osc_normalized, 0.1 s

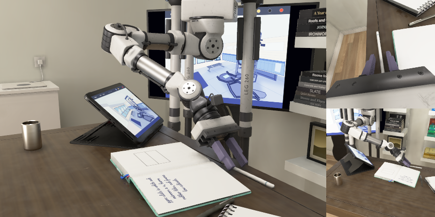R 754 166 21, 50 60 -63, 77 -64 -1, 32. Camera 1479 211 308, -93 -29 -21, -30 96 0

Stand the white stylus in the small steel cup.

[0.002, 0.002, -0.010, 0.000, 0.000, 0.000, 0.42]
